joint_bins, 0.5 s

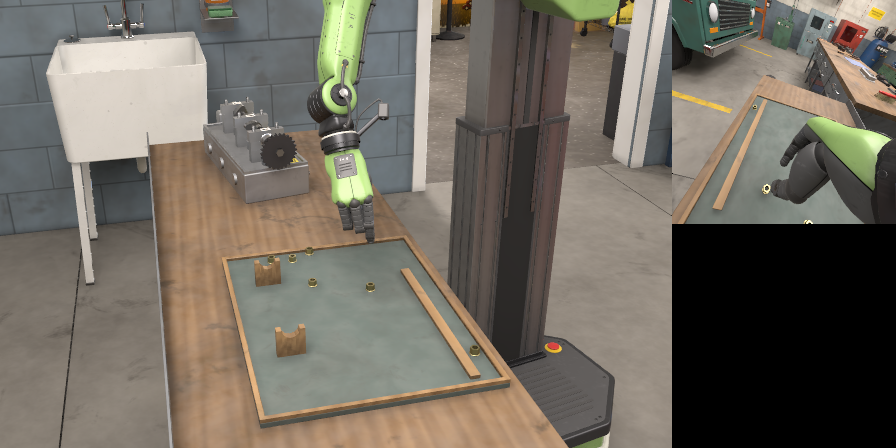R joints -58 94 66 22 121, 343 -627 984, -3 24 -97, 92 -38 -12, 12, tips 15 28 124, 15 66 125, 6 43 75, -10 40 66. Torso joints 857. Base. Camera 1406 -1167 1562, -82 37 -43, 42 91 -1

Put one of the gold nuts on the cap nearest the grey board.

128 128 128 128 128 32 128 128 128 128 128 128 128 128 128 128 128 128 95 128 128 128
